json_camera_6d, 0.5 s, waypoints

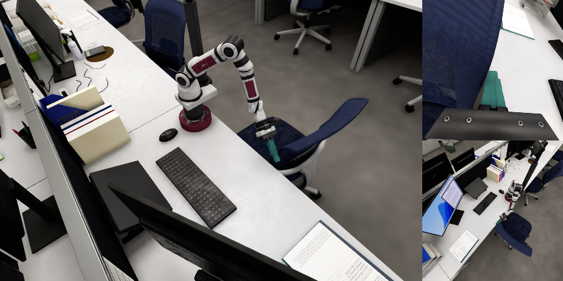R 281 80 1151, 37 93 -2, -82 31 -49, 0. Camera 1010, -11 -65 -76
{"arm": {"position": [0.281, 0.080, 1.151], "rotation": [0.444, -0.196, -0.874, -0.816, 0.314, -0.485], "gripper": 0.000}}

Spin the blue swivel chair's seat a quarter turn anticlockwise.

{"arm": {"position": [0.343, 0.077, 1.144], "rotation": [0.428, -0.228, -0.874, -0.790, 0.376, -0.485], "gripper": 0.000}}
